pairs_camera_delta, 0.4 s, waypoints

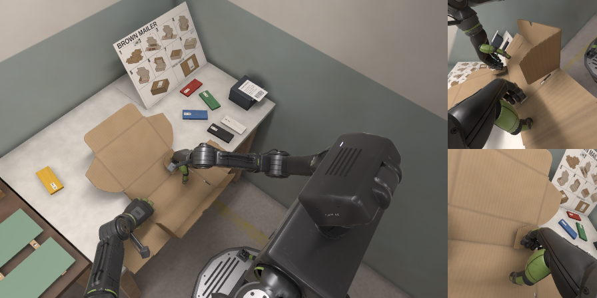R -165 90 1166, -19 68 71, -51 -69 52, 65, tips 15 7 125, 21 86 125, 4 87 125, -12 88 122, -27 90 109. L -286 242 1081, -31 35 88, -61 64 -47, 45, tips 15 -17 124, 21 -77 125, 4 -78 125, -12 -78 122, -27 -80 110. Base. Camera 1883, 13 -54 -83

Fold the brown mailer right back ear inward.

R: position x=+49 y=-28 z=-6 rotation rx=-8.3 ry=-3.8 rz=-4.7 grip=+1 thumb thumb_x=+0 thumb_y=+0 thumb_z=+0 index index_x=+0 index_y=+1 index_z=+1 middle middle_x=+0 middle_y=+0 middle_z=+0 ring ring_x=+0 ring_y=+0 ring_z=+0 little little_x=+0 little_y=+0 little_z=+0 | L: position x=-1 y=+10 z=+12 rotation rx=+0.6 ry=+1.3 rz=-0.1 grip=+1 thumb thumb_x=+2 thumb_y=+1 thumb_z=+0 index index_x=+0 index_y=+0 index_z=+0 middle middle_x=+0 middle_y=+0 middle_z=+0 ring ring_x=+0 ring_y=+0 ring_z=+0 | base forward=+0 left=+0 turn_left=+0.0
